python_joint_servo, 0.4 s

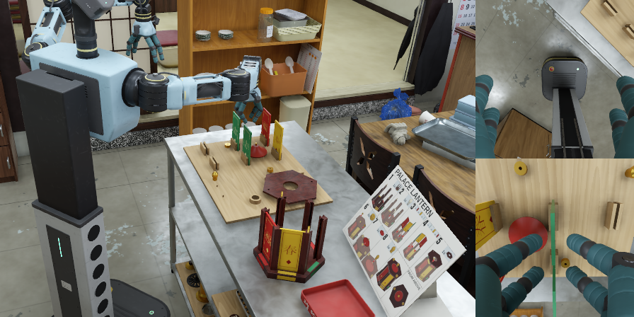R joints 86 37 -94 60 -89 83 63, 595 -287 219, -1 0 -100, -77 64 1, 22, tips 19 -19 131, 19 19 131, -19 19 131, -19 -19 131. L joints 119 32 -95 97 -65 97 -24, 442 93 442, 0 0 -100, 0 -100 0, 112, tips 19 66 131, 19 -66 131, -19 -66 131, -19 66 131. Torso joints 810. Base. Camera -1039 -1109 1126, 76 40 -52, 49 -87 5
right.servo_j([1.500, 0.653, -1.642, 1.056, -1.562, 1.448, 1.099])
right.gripper.move(0.022)
right.move_thumb(0.019, -0.019, 0.131)
right.move_index(0.019, 0.019, 0.131)
right.move_middle(-0.019, 0.019, 0.131)
right.move_ring(-0.019, -0.019, 0.131)
left.servo_j([2.069, 0.552, -1.660, 1.691, -1.132, 1.693, -0.425])
left.gripper.move(0.112)
left.move_thumb(0.019, 0.066, 0.131)
left.move_index(0.019, -0.066, 0.131)
left.move_middle(-0.019, -0.066, 0.131)
left.move_ring(-0.019, 0.066, 0.131)
torso.move(0.810)
base.move(0.000, 0.000, 0.000)

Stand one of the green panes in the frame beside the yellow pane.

right.servo_j([1.468, 0.629, -1.648, 1.021, -1.575, 1.404, 1.089])
right.move_index(0.019, 0.019, 0.132)
left.servo_j([2.068, 0.553, -1.660, 1.690, -1.132, 1.693, -0.426])
